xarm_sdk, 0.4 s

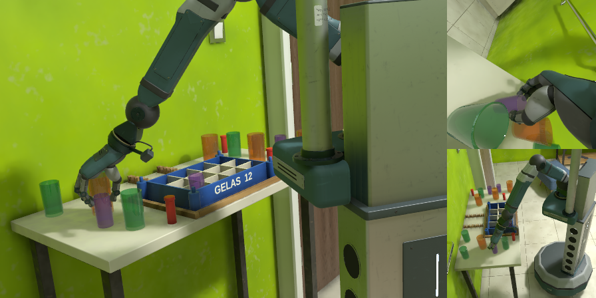R 279 577 71, 34 2 -94, -7 100 0, 35, tips 15 22 124, 21 72 125, 4 72 125. Base. Camera -848 504 411, 96 -19 -22, -22 -97 -8
arm.set_servo_cartesian([278.7, 576.9, 70.5, 180.0, 20.0, -175.9])
arm.set_gripper_position(309)
arm.move_thumb(15.4, 21.8, 124.1)
arm.move_index(21.3, 71.5, 125.2)
arm.move_middle(3.9, 72.1, 124.9)
base.move(0.0, 0.0, 0.0)

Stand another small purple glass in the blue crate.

arm.set_servo_cartesian([282.6, 563.6, 140.7, 180.0, 20.0, -176.7])
arm.set_gripper_position(178)
arm.move_thumb(15.5, 34.4, 121.6)
arm.move_index(21.3, 63.6, 124.2)
arm.move_middle(4.0, 68.4, 123.9)
